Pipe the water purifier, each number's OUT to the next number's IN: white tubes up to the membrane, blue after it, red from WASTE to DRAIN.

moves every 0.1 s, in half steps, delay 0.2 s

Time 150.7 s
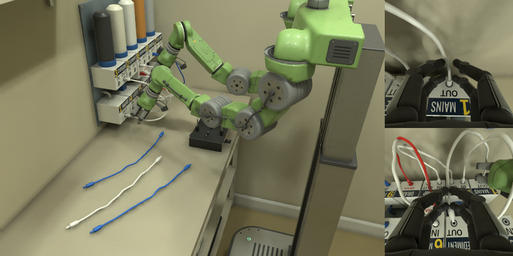C532 R463664612452587514470499405000t519492648i518508648m482508648r482493647e553653581 L443699582453587515470500405013t519514647i518485646m482486647r482514646e526652516

R508502461500498502500 L540436463499484496500
R490504460 L542440441499472489500
R468506463500500500500 L539454419500462485500
R457508466 L534464406500458485500
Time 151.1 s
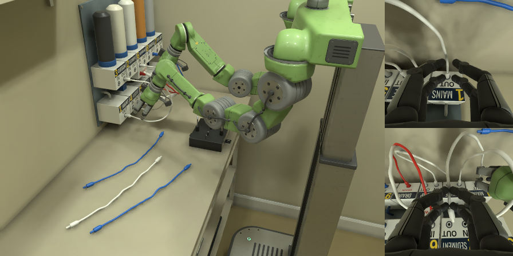C532 R465664606451586514471499404000t519492648i518508648m482508648r482493647e554655578 L450689576453588511477501403011t518514647i518486646m482487647r482513646e530652513

R460506469 L535470402499458487500
R473502475502500500500 L535468404499460489500
R490500483 L532476417499464489500
Re496502499 L522482439498472491500e503480480
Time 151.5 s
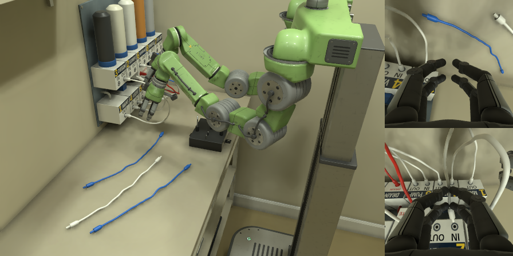C532 R456666599452587514471499404000t519492648i518508648m482508648r482493647e549654576 L457682557461592499506501400011t518514647i518486646m482487647r482513646e533652506

L510492469
L502498490499494498500
hold
hold
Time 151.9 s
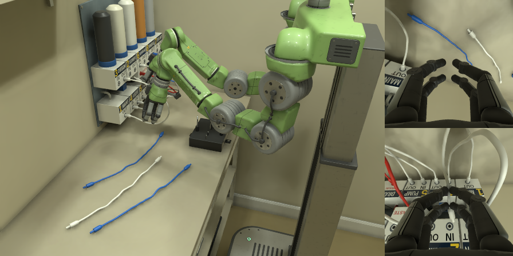C532 R455666598452587514471500404000t519492648i518508648m482508648r482493647e549654575 L461679547466594493522500402011t518514647i518486646m482487647r482513646e534649503

hold
hold
R502496499 L505496497
R502496499
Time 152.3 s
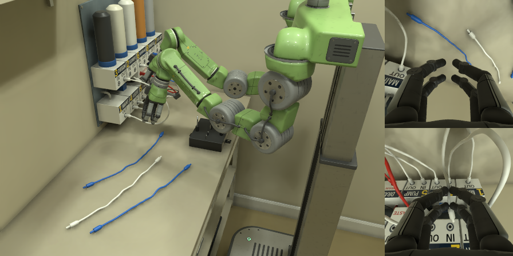C532 R455666598452587514471500404000t519492648i518508648m482508648r482493647e549654575 L461679547466594492523500403011t518514647i518486646m482487647r482513646e534649503

L502496499
hold
hold
R486494513
